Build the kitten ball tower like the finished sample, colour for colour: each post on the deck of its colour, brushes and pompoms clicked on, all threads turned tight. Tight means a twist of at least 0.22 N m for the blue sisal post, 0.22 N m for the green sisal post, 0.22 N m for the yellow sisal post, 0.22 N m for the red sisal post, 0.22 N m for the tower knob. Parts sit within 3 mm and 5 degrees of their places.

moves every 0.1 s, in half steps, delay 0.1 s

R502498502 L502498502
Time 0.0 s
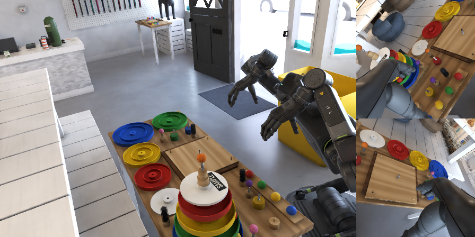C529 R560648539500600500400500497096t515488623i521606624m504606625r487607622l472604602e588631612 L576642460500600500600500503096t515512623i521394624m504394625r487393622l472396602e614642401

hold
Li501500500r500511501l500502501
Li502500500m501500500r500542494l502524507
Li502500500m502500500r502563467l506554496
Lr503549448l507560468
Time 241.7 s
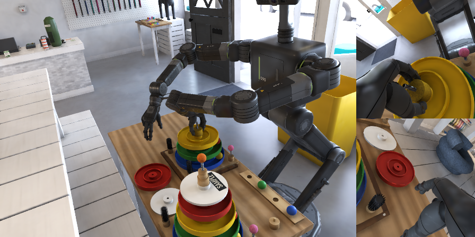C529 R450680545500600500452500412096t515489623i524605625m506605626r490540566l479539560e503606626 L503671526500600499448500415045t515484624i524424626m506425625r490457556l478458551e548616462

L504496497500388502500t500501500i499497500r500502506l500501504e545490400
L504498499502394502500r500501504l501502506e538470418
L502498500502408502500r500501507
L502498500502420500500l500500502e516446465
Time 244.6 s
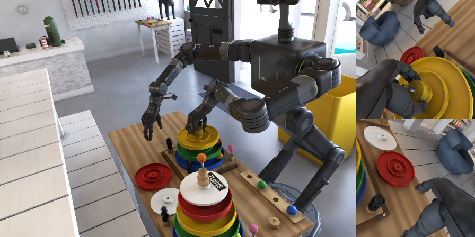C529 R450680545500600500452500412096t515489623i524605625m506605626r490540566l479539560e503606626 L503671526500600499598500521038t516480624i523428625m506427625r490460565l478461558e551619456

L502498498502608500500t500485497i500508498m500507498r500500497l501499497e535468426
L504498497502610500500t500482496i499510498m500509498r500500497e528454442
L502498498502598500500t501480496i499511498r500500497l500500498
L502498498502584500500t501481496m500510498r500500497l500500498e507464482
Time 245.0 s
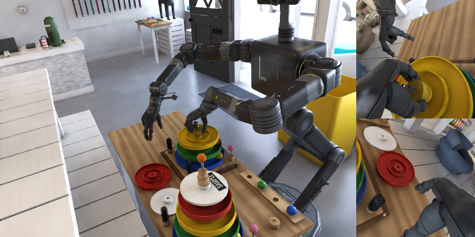C529 R450680545500600500452500412096t515489623i524605625m506605626r490540566l479539560e503606626 L503671526500600499587499450037t516479624i524428625m506427625r490460561l479460555e557613443

L502498498502576500500l500500498
L502498498500574500500r500499497l500499498
L502498498500574500500
L502498498500574500500e488526523
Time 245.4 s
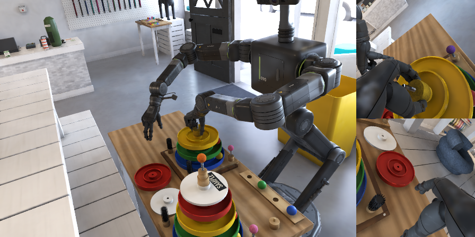C529 R450680545500600500452500412096t515489623i524605625m506605626r490540566l479539560e503607626 L503671525500600499543499410036t517480624i524429625m506428625r490459557l478459552e558609442

L502498498502580500500t499480495r500499499l500499499
L502498498502590500500
L502498498500598498500e462524572
L502498500498610498500t499481496r499499499
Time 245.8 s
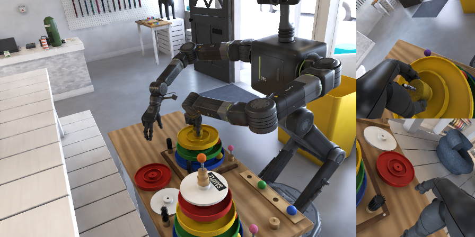C529 R450680545500600500452500412096t515489623i524605625m506605626r490540566l479539560e503607626 L503671525499600500483500401036t517479624i524428626m506428625r490458557l478458551e553616451

L502498500500616498500
L502498500500614498500e458486626
L502498500500604500500
L502498500498582500500
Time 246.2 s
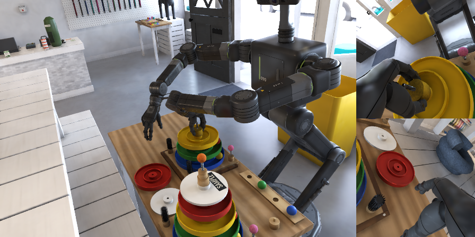C529 R450680545500600500452500412096t515489623i524605625m506605626r490540566l479539560e503607626 L503671525500600501424500435036t517479624i524428626m506428625r490458556l478458551e546615468

L504498499498556498500
L504496497498528498500
hold
L504498499498502500500
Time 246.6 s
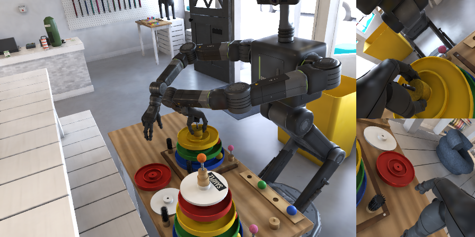C529 R450680545500600500452500412096t515489623i524605625m506605626r490540566l479539560e503606626 L503671525500600501407501463036t516479624i524428626m506427626r490458556l478458551e543613482

hold
Lt499483496
Lt500492499i499505499m500505499
L502498500498498500500t501500500i500499500m500500501
L502498500500486500500t500501500m500499500
L504498499500470500500t500501500i500499500m500499500
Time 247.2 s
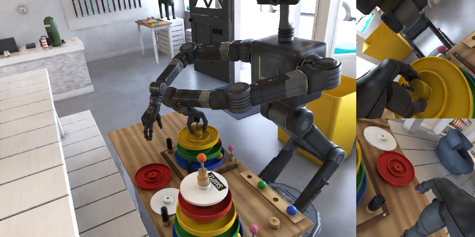C529 R450680545500600500452500412096t515489623i524605625m506605626r490540566l479539560e503606626 L503671525500600500407500463039t516480624i524426626m506426626r490458556l478458551e543613481

L504498497500446498500t500502500i500499500m500498499e510506443
L504498497500422498500t500503500i500497500m500497500
L504496497500402500500t500505500i499495500m500496500r500502503l500500502
L506496499500394500500t499503500i499495500r500502506l501502505e539508389
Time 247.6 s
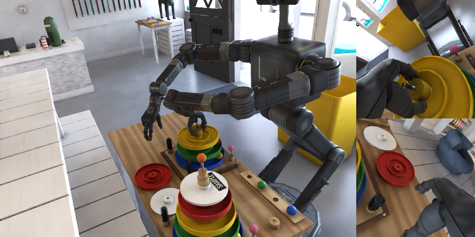C529 R450680545500600500452500412096t515489623i524605625m506605626r490540566l479539560e503607626 L503672525500600500431500427044t516483624i525423626m506423626r490458556l478458551e547616465

L504496499500390500500i499498500r500502506l500501503
L504498501500388500500i500501500r500500502l501502505e546486406
L504498501502398502500r500500502e534462429
L504496501502412502500r500500502
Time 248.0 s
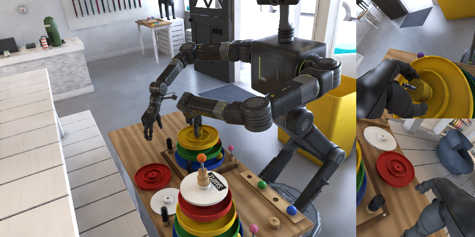C529 R450680545500600500452500412096t515489623i524605625m506605626r490540566l479539560e503606626 L503671525500600499492499400049t515485624i524421626m506421626r490460562l478460556e554615450

L502498500500422500500l500500502
L502498500500426500500r500500502
L504498499502430500500r500500502e504468491
L506498501502432500500e507516493
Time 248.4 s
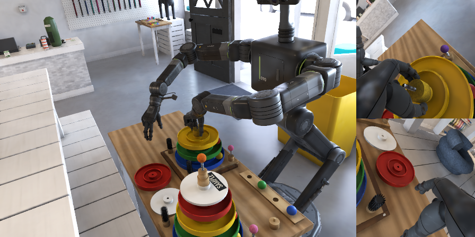C529 R450680545500600500452500412096t515489623i524605625m506605626r490540566l479539560e503606626 L503671525500600499553499415049t515485624i524422626m506421626r490460565l478461559e557602442

L504498501500428500500e508564497
L500498500500412500500e502580510
L498498498500400502500
L498496500498396502500
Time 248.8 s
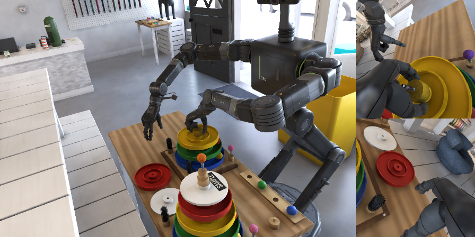C529 R450680545500600500452500412096t515489623i524605625m506605626r490540566l479539560e503607626 L503672525501600500585499448049t515485624i524422626m506421626r490460566l478461560e558612442

L500496500498402502500
L502496500498424500500
L502498498498448500500
L504498497498472500500
